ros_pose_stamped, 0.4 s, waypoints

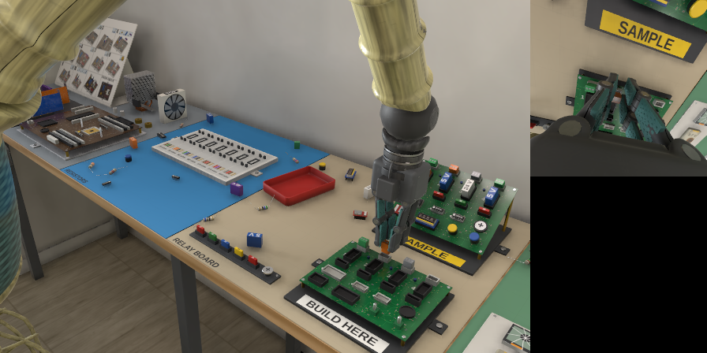R 692 -446 68, 0 0 -100, 11 -99 0, 15. Base. Camera 55 -838 556, 58 67 -46, 76 -65 0
pose: {position: {x: 0.6915, y: -0.4456, z: 0.0678}, orientation: {x: 0.998, y: 0.055, z: 0.001, w: 0.001}}
gripper: {position: 0.0146}
base: {forward: 0.0000, left: 0.0000, turn_left: 0.000}

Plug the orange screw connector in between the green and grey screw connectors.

pose: {position: {x: 0.6902, y: -0.4453, z: 0.0599}, orientation: {x: 0.998, y: 0.055, z: 0.000, w: 0.001}}
gripper: {position: 0.0078}
